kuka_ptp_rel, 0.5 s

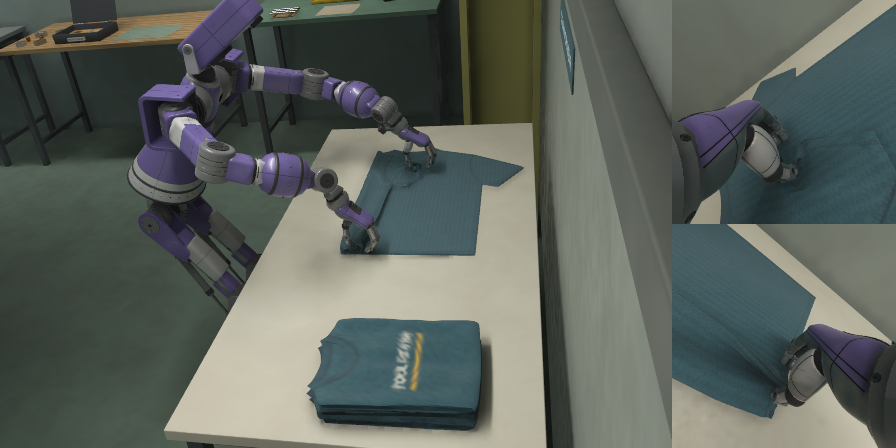R joints 112 54 -107 82 -110 44 -140, 595 -308 829, -15 -1 -99, 99 0 -15, 40, tips 15 19 124, 21 75 125, 4 75 125, -13 75 122. L joints 99 28 -84 57 54 -48 40, 709 185 832, 1 0 -100, -100 0 -1, 41, tips 15 -19 124, 21 -75 126, 4 -74 125, -12 -75 122. Torso joints 414. Base. Camera 1028 -1932 1858, -25 83 -50, 97 22 -13

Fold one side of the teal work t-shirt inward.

R: PTP_REL {A1 -1.29, A2 -1.82, A3 0.96, A4 -3.51, A5 -1.78, A6 -3.73, A7 0.36}
R: GRIP(40.7)
L: PTP_REL {A1 -0.49, A2 -2.08, A3 0.49, A4 -4.46, A5 -2.24, A6 4.12, A7 -0.33}
L: GRIP(40.7)
